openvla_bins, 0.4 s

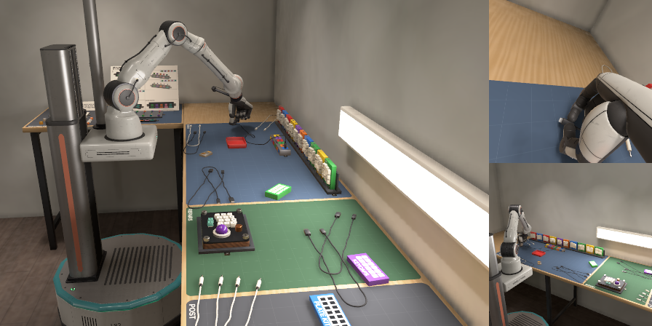R -54 -209 2397, -14 90 41, 43 -32 85, 0, tips 24 52 155, 26 78 156, 9 62 92, -14 60 82, -31 58 74. Base. Camera 659, 1 -94 -35

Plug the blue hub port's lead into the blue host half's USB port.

143 100 115 126 138 97 0 128 130 127 128 127 127 128 129 127 127 129 126 128 129 127 128 128 128
